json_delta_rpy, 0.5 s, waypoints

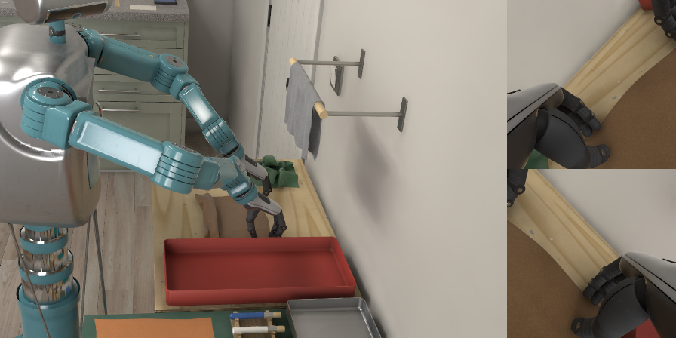R 574 -128 15, 0 0 -100, 100 7 0, 30, tips 15 24 124, 21 69 125, 4 69 125. L 570 57 14, 1 0 -100, -100 4 -1, 22, tips 15 -29 124, 21 -66 125, 4 -67 124. Base. Camera 262 -1662 1019, 15 87 -46, 99 -14 8

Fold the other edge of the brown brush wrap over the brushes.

{"right": {"position": {"x": -1.9, "y": -1.0, "z": -3.7}, "rotation": {"roll": -0.1, "pitch": 0.1, "yaw": 0.0}, "grip": 0.20, "thumb": {"thumb_x": 0.1, "thumb_y": 5.4, "thumb_z": 0.0}, "index": {"index_x": -0.1, "index_y": -6.6, "index_z": 0.4}, "middle": {"middle_x": 0.0, "middle_y": -4.9, "middle_z": 0.2}}, "left": {"position": {"x": -0.9, "y": 0.4, "z": -3.0}, "grip": 0.06, "thumb": {"thumb_x": 1.0, "thumb_y": -14.1, "thumb_z": -3.1}, "index": {"index_x": 0.0, "index_y": 9.4, "index_z": -2.0}, "middle": {"middle_x": 0.0, "middle_y": 5.5, "middle_z": -0.8}}}
